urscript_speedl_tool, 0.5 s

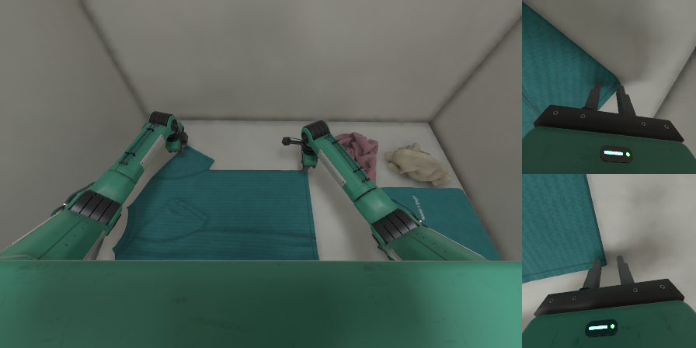R 178 757 523, 0 100 8, 1 -8 100, 30. L -336 756 616, 0 96 27, 1 -27 96, 30. Base. Head 0 57. Camera 1608, 0 84 54, 100 0 0

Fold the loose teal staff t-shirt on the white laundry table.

speedl(in_tool([-0.002, -0.059, 0.007, 0.12, -0.01, 0.00]), a=5) # right
rq_move(173) # right
speedl(in_tool([0.000, 0.008, 0.018, 0.37, -0.01, 0.00]), a=5) # left
rq_move(167) # left
set_base([0.000, 0.000, 0.000])
set_head([0.00, 0.00])
